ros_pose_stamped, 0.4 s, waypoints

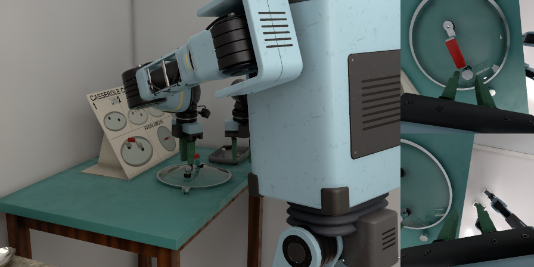R 363 -107 83, 1 -1 -100, -66 -75 0, 38. L 483 15 77, 0 -1 -100, -99 10 0, 32. Base. Camera -700 906 528, 76 -60 -24, -62 -78 0
right_pose: {position: {x: 0.3627, y: -0.1069, z: 0.0832}, orientation: {x: 0.936, y: -0.353, z: 0.007, w: 0.002}}
right_gripper: {position: 0.0378}
left_pose: {position: {x: 0.4830, y: 0.0150, z: 0.0766}, orientation: {x: 0.670, y: -0.742, z: 0.004, w: 0.002}}
left_gripper: {position: 0.0320}
base: {forward: 0.0000, left: 0.0000, turn_left: 0.000}

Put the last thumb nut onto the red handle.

right_pose: {position: {x: 0.3772, y: -0.0359, z: 0.0830}, orientation: {x: 0.936, y: -0.353, z: 0.007, w: 0.002}}
left_pose: {position: {x: 0.5125, y: 0.0342, z: 0.1596}, orientation: {x: 0.669, y: -0.743, z: 0.004, w: 0.003}}
left_gripper: {position: 0.0720}
base: {forward: 0.0000, left: -0.0001, turn_left: 0.000}
